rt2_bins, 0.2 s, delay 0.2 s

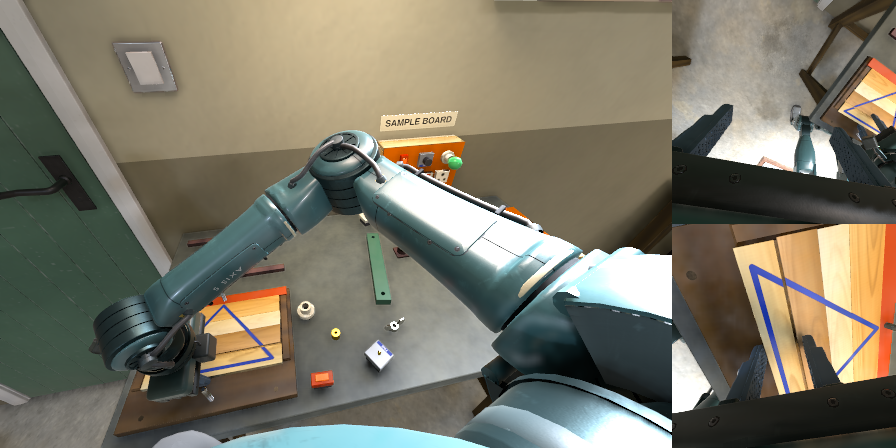R 388 67 36, 23 -7 -97, 93 -28 24, 42. L 458 349 288, 0 0 -100, 0 -100 0, 110. Base. Head -28 39. Camera 105 -41 509, 68 -37 -63, -48 -88 0

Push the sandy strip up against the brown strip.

0 135 126 126 127 127 127 159 128 128 128 128 128 128 0 128 128 128 128 128
